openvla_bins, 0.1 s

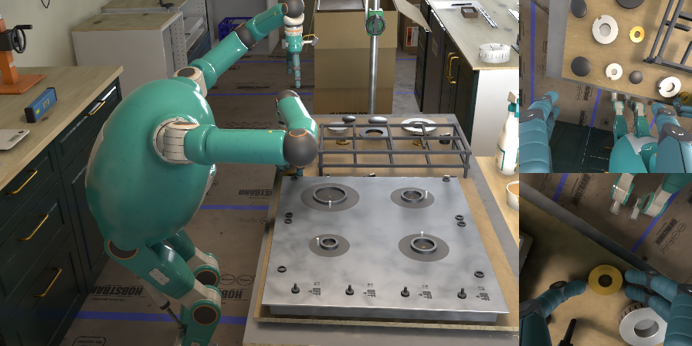R 95 2 1852, 5 89 45, -48 -37 79, 48, tips 0 -34 130, 12 32 131, -12 32 131. L 121 -330 2040, 5 89 46, 8 45 -89, 126, tips 0 75 145, 12 -74 147, -12 -74 147. Base. Camera 868, -5 -89 -45

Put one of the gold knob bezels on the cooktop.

128 130 129 128 128 128 99 128 128 128 128 128 128 128 128 128 128 128 128 128 128 128 255 128 128 128 128 128 128 128 128 128 128 128 128
